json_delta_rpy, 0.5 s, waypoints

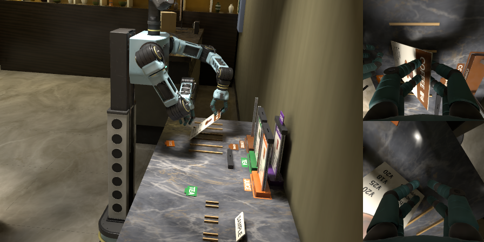R 230 80 67, 0 0 -100, -74 68 0, 14, tips 18 -15 131, 19 15 131, -19 15 131, -19 -16 132. L 404 79 137, -10 0 -100, 100 2 -10, 5, tips 18 10 130, 19 -11 130, -19 -11 130, -19 10 130. Base. Camera 399 -1898 782, -9 94 -34, 99 11 5

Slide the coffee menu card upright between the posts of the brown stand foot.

{"right": {"position": {"x": -0.1, "y": -0.1, "z": -0.2}, "thumb": {"thumb_x": 0.0, "thumb_y": 0.6, "thumb_z": -0.2}, "index": {"index_x": 0.0, "index_y": 0.6, "index_z": -0.1}, "middle": {"middle_x": 0.0, "middle_y": 0.4, "middle_z": -0.2}, "ring": {"ring_x": 0.0, "ring_y": 0.4, "ring_z": -0.2}}, "left": {"position": {"x": -7.4, "y": -2.0, "z": 79.9}, "rotation": {"roll": 0.3, "pitch": -5.2, "yaw": 0.1}, "grip": 0.00, "thumb": {"thumb_x": 0.0, "thumb_y": -7.6, "thumb_z": -3.3}, "index": {"index_x": 0.0, "index_y": 14.1, "index_z": -5.8}, "middle": {"middle_x": 0.0, "middle_y": 14.7, "middle_z": -6.7}, "ring": {"ring_x": 0.0, "ring_y": -12.3, "ring_z": -5.0}}}
